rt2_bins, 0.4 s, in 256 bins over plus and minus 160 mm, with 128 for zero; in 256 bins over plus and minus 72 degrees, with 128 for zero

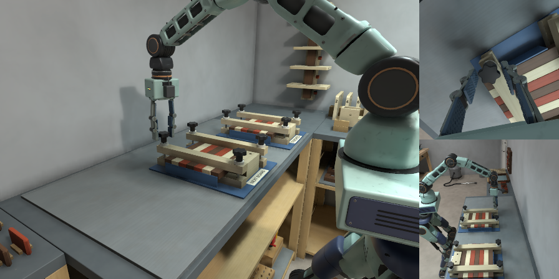R 638 -131 136, 3 0 -100, -41 -91 -2, 50. Base. Camera 147 590 401, 38 -87 -32, -92 -40 0

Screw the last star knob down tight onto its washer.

0 128 128 128 126 129 210 163 128 128 128
